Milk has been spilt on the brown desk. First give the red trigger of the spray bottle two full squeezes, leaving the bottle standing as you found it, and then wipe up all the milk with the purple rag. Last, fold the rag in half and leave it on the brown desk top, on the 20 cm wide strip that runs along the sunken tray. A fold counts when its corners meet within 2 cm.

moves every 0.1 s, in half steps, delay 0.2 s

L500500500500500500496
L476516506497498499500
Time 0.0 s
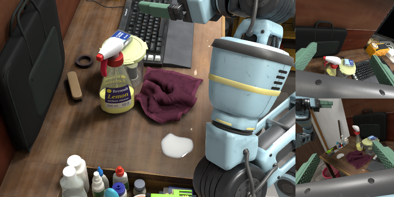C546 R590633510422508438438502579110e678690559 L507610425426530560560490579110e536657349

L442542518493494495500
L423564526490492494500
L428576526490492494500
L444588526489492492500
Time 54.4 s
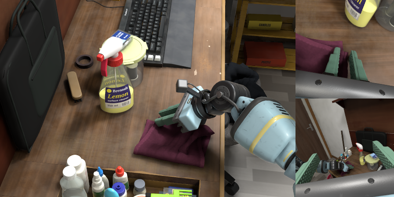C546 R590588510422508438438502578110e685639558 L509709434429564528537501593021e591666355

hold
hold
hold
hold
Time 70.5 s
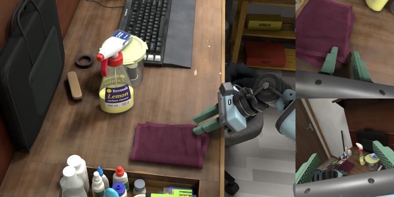C546 R590588510422508438438502578110e685639558 L532709428423564505507500600028e614669359

hold
L500500500500500500490
L501500497
L500500496500500500490
L500500496
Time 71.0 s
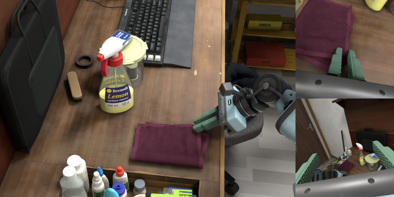C546 R590588510422508438438502578110e685639558 L532709428423564506508501600010e614669359

L500500496
L500498496
L500498496
L498500496
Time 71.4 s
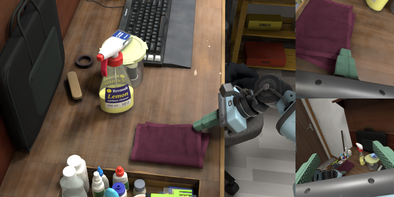C546 R590588510422508438438502578110e685639558 L532709427423564506508501600000e614668358

hold
hold
hold
L500492500500500500532
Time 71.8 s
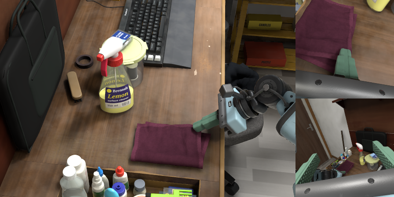C546 R590588510422508438438502578110e685639558 L532709426423564506508501600000e614668357

L501486502
L500488504
L499494507
L499510507
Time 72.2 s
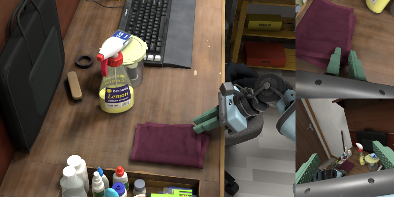C546 R590588510422508438438502578110e685639558 L532707426423564506508501600025e614668357

L499522503
L500518500
hold
hold
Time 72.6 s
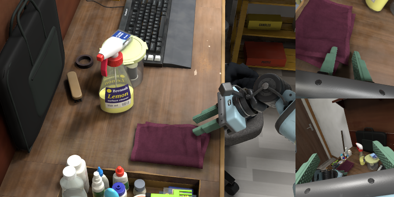C546 R590588510422508438438502578110e685639558 L531710427423564506508501600032e614669358

L500500500500500500489
hold
hold
hold
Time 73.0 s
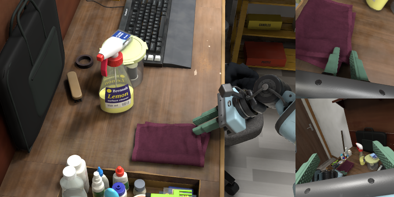C546 R590588510422508438438502578110e685639558 L532710427423564506508501600021e614669358

L500500500500500500490
hold
L499500498500500500494
L500500496500500500494
L499500494
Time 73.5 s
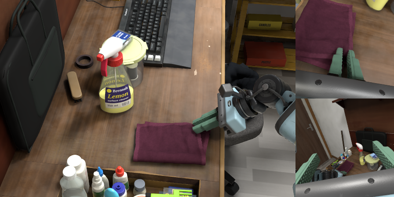C546 R590588510422508438438502578110e685639558 L532710427423564506508501600011e614669358

L499500494
L500500496
hold
hold
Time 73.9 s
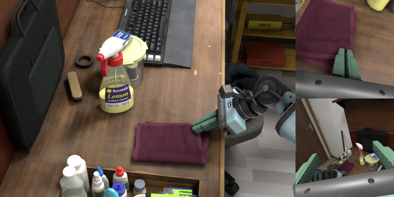C546 R590588510422508438438502578110e685639558 L531710426423564506508501600004e614668357

L496482493500502500500
L494466485500506500500
L496462480500510500500
L498466476500510500500
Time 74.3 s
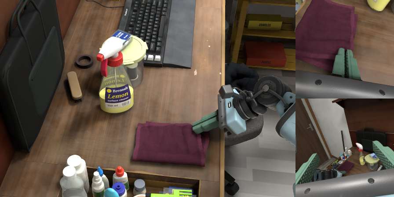C546 R590589510422508438438502578110e685639558 L531708426423564506508501600004e613667356

L501472472500512500500
L503478473500512500500
L504488482500508500500e500478470
L502496495e504492491
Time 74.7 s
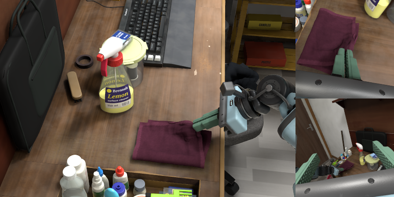C546 R590588510422508438438502578110e685639558 L531701420424564512516501599004e611662346

Le503500501
hold
hold
hold
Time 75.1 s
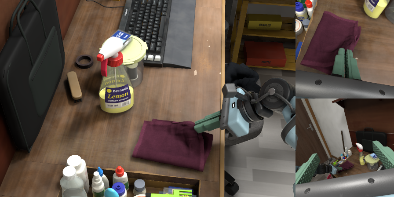C546 R590588510422508438438502578110e685639558 L531699418425564515520501598004e611659343

L498512517500494500500
L494526535500488500500
L494530542500486500500
L495530541500486500500
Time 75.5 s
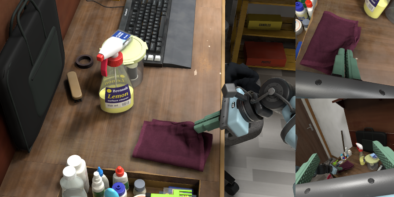C546 R590588510422508438438502578110e685639558 L531700419424564514518501598004e611661345

L498530538500484500500
L498526533500484500540
L500514521500490500500
L500502509
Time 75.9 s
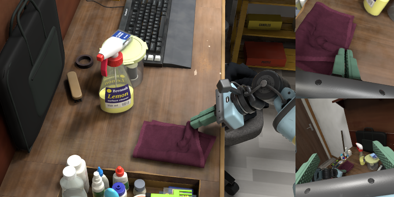C546 R590588510422508438438502578110e685639558 L530707428423564505507501600004e612669359

L501498502
L501494502
L504478498502504499500
L505462493502508499500
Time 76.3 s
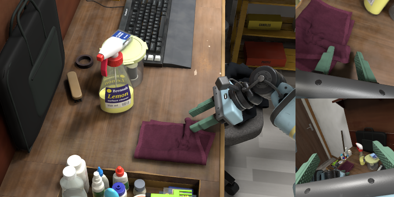C546 R590588510422508438438502578110e685639558 L530708431423564501502501600044e613671364

L504454491500510500500
L504456491498508501500
L502474495
L499492498500502500500
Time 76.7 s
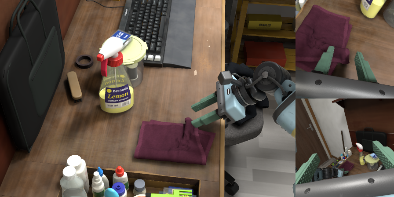C546 R590588510422508438438502578110e685639558 L531701430423564506507500600044e612670360

hold
L500500500
L500502500500498500487
L497518506500496500500e508508518
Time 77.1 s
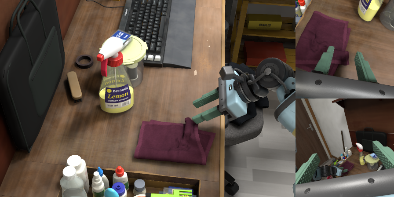C546 R590588510422508438438502578110e685639558 L531698429423564507510500600044e611669358

L492536514500496500500
L491540512500496500500
L494538506
L496536502
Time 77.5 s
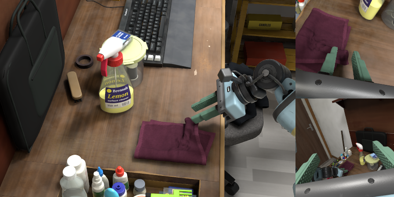C546 R590588510422508438438502578110e685639558 L530702431423564505507500600031e612670361

L496532502
L498520501
hold
hold
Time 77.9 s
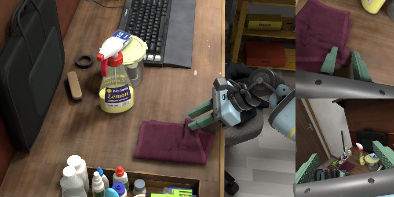C546 R590588510422508438438502578110e685639558 L529710432423564505506500600031e611671363

L500502500499500498490
hold
L500500500
hold
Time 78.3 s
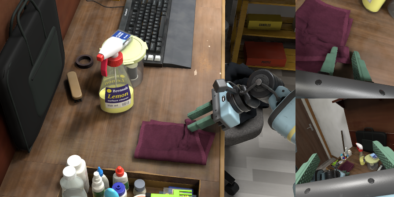C546 R590588510422508438438502578110e685639558 L529710432423564504506501600027e611671363

hold
hold
L500500500500500500490
L500502500
L499502498502500499494
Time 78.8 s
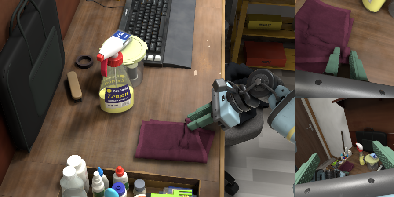C546 R590588510422508438438502578110e685639558 L529710432423564504506501600020e611671363

L501502497502500499494
L501500497500500500500
hold
L499500498
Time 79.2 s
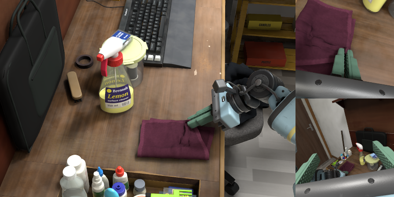C546 R590588510422508438438502578110e685639558 L529710431423564505506500600005e611671363

L499500498500500500490
hold
hold
L500482488500504500500
L500462479500508500500
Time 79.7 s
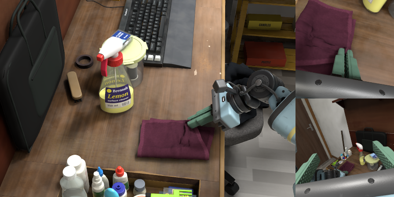C546 R590588510422508438438502578110e685639558 L529710431423564505506500600004e611671362

L502454474500510500500
L502460471500512500500
L507468467500512500500
L511476462500512500500e505462443
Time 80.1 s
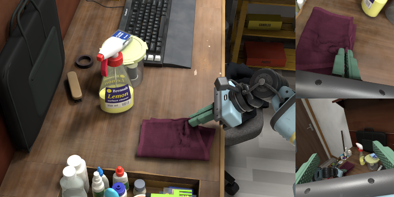C546 R590588510422508438438502578110e685639558 L529704427424564508511500599004e610668356

L512480459500512500500e508458441
L511482462500512500500
L508490477500508500500
hold
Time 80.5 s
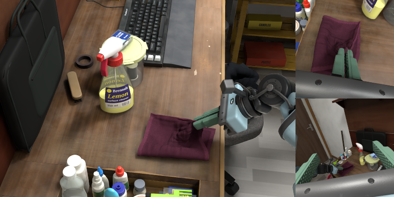C546 R590588510422508438438502578110e685639558 L531698419425564515520500598004e610660343

hold
hold
hold
hold
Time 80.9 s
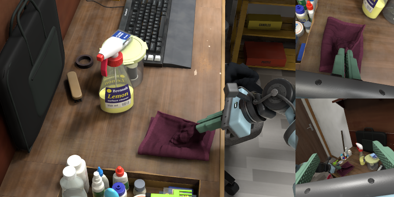C546 R590588510422508438438502578110e685639558 L532697416426564518523500597004e610656339

L500500500
L499498498
L498482492500502504500
L497466486501502506500
L497462481501500506500
L496464480501500506500
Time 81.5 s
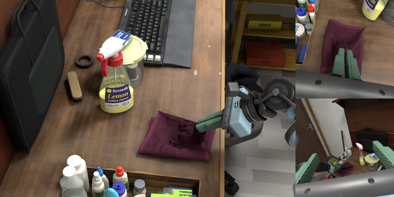C546 R590588510422508438438502578110e685639558 L532695415425563518524501597004e610655338

L495472473
L494482469
L492490465
L492496465501500502500
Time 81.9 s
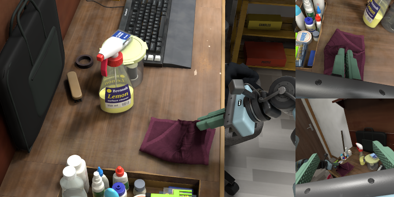C546 R590588510422508438438502578110e685639558 L531688410423561518523501597004e611650333

L495498478
hold
hold
L500500500
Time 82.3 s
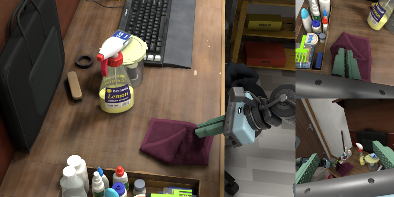C546 R590588510422508438438502578110e685639558 L530687404422560519523500597004e612644328

hold
hold
hold
L504518507498502496500
L505534513498502492500
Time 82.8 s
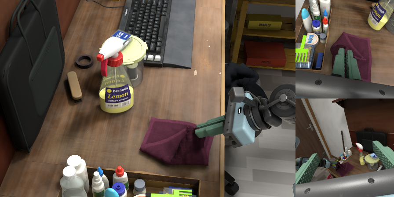C546 R590588510422508438438502578110e685639558 L530687404422560518523500597004e612644328

L506538519499500494500
L508534523500500496500e505528525
L510530526498500496500
L512528530
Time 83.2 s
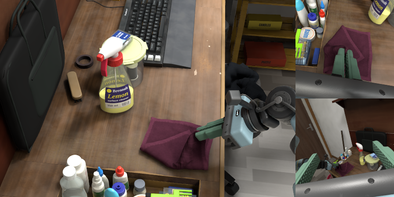C546 R590588510422508438438502578110e685639558 L531693407425563518523500597004e611647330

L511524533
L509520534
L509518536
L510516535
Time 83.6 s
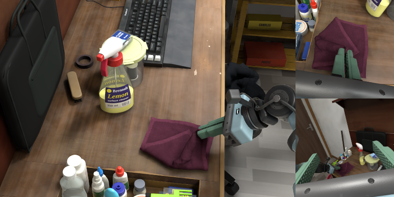C546 R590588510422508438438502578110e685639558 L533699414425564517523501597004e612653337

L507510521
L502504508
hold
hold
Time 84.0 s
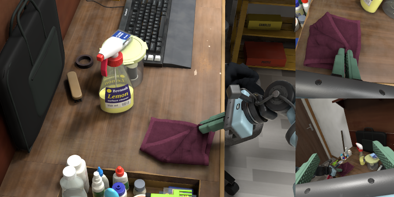C546 R590588510422508438438502578110e685639558 L535702420425564517523501597004e613658342

hold
L506508506
L511516512
L513520516
L513520516
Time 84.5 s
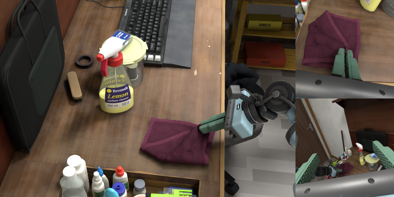C546 R590588510422508438438502578110e685639558 L535703421425564517523501597004e613659343

L511520512
L508516510
L503510505
L501504502
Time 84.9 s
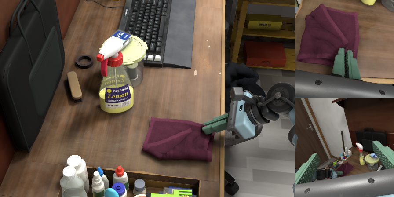C546 R590588510422508438438502578110e685639558 L538707424425564517523501597004e615661346

hold
hold
L501500502500500500522
hold
L499498503
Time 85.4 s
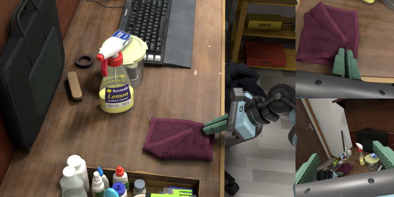C546 R590588510422508438438502578110e685639558 L538708424425564518523501597004e616661347

L499498503500500500509
L499496503
L501492502
L496478502
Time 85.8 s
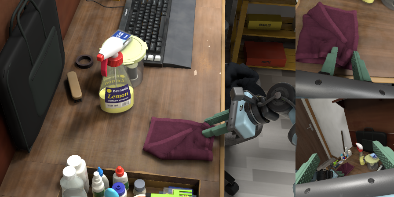C546 R590588510422508438438502578110e685639558 L538708425425564517523501597030e615662347

L491466500e491498496
L478464498e482500496
L467468498500500500503e471502498
L458472498e462502498
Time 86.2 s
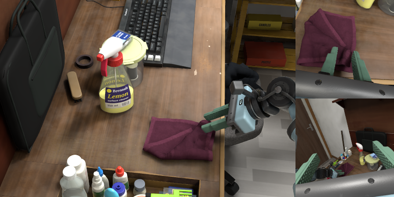C546 R590588510422508438438502578110e685639558 L537702425425564518523501597030e614662347

L457476496e461500496
L471486498e476500497
L490496499
hold
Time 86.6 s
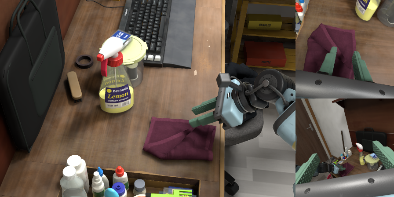C546 R590588510422508438438502578110e685639558 L528697424425564518523501597033e607662346

hold
L500500500
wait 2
L492506498501486497500
L485512497501470493500
L483514498501464490500
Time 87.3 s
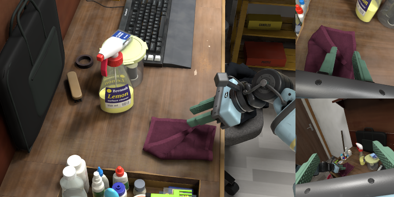C546 R590588510422508438438502578110e685639558 L528697424425564517522501597033e606662346

L483514498501466490500
L485516497500466491500
L485514497500464491500
L486514499501464490500
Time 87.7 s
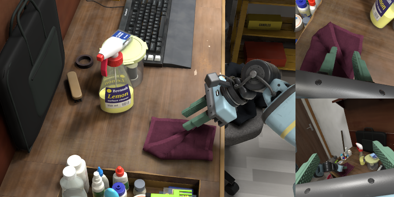C546 R590588510422508438438502578110e685639558 L524700423428569499497499600033e607669358

L486514499501466490500e496522571
L487516498501468493500
L489516497501470493500
L495518496500478496500
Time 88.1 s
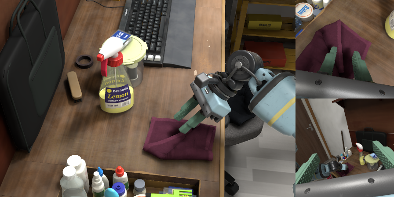C546 R590589510422508438438502578110e685639558 L521703423436574481471499596033e606675373

L503520494501490497500
L509522491499496498500
L509522491
L505514497
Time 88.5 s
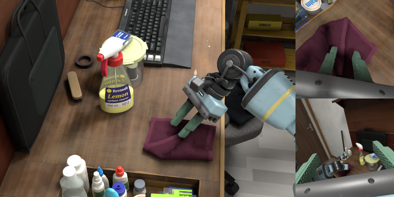C546 R590588510422508438438502578110e685639558 L520707422441576473459500591033e605676381

hold
hold
hold
L500502500500500500489
L501502497500500500478
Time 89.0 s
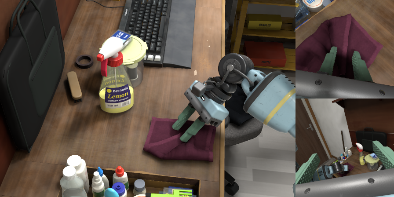C546 R590588510422508438438502578110e685639558 L521709421441576473458501591033e606676380

L503502496
L502500495502500499492
L502500495500500500495
L502500495
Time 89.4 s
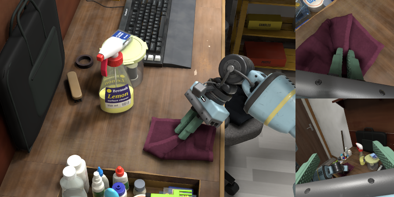C546 R590588510422508438438502578110e685639558 L521710421441576473458501591006e606676380

L502500495
L502498495
hold
L500496500
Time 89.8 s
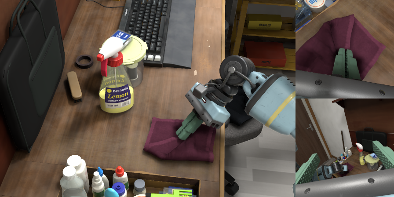C546 R590588510422508438438502578110e685639558 L522710420441576473458501591003e607676379

L495484498
L489472497
L487466498
L489468497
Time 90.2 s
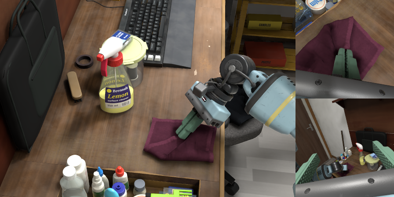C546 R590588510422508438438502578110e685639558 L521707419441576473458501591003e607676378

L494480497
hold
hold
hold
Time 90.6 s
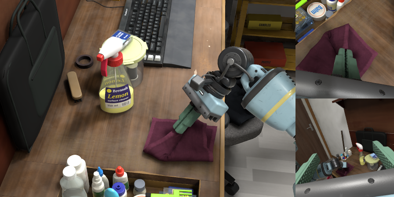C546 R590588510422508438438502578110e685639558 L520702418442576473458501591003e604676378

hold
L491486496500494500500
L482472492500490500500
L477468492500486500500
L477472492500484500500
L475474496500484500500
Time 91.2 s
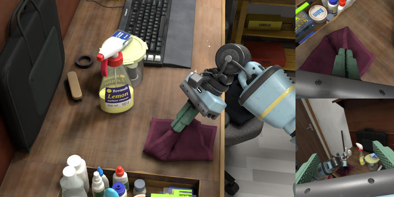C546 R590588510422508438438502578110e685639558 L518699418443576470455501589003e602676380

L472476499500484500500
L471480505500482500500
L472482506500482500500
L481488503501488502500
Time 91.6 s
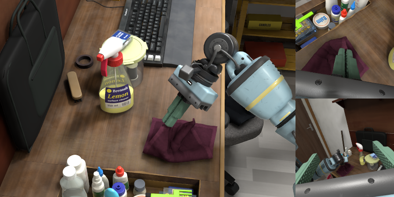C546 R590588510422508438438502578110e685639558 L512693416446576464445501583003e595676386

hold
L500500500500500500500
hold
L498502501501500502500
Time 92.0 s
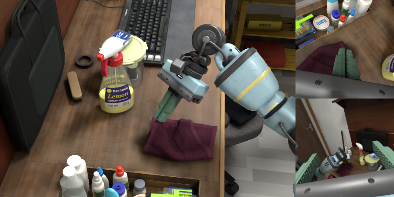C546 R590588510422508438438502578110e685639558 L508691417449576460438500578003e590676391

L490514508510492506500e510502515
L482526512521484509500
L479530516526480511500
L481532515526480511500
